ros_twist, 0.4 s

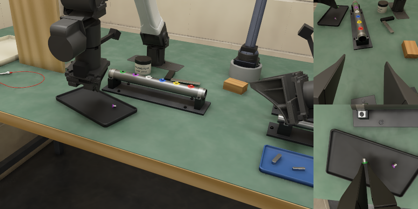R 407 -288 845, -11 -12 -99, -28 96 -9, 8. L 285 92 909, -8 -89 -45, -96 18 -19, 75. Camera 977 175 1189, -79 -40 -47, -47 88 4

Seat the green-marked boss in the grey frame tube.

right_twist: {linear: {x: -0.039, y: 0.012, z: 0.059}, angular: {x: -0.35, y: -0.48, z: -0.34}}
right_gripper: {position: 0.004}
left_twist: {linear: {x: 0.000, y: 0.000, z: 0.000}, angular: {x: 0.00, y: 0.00, z: 0.00}}
left_gripper: {position: 0.075}
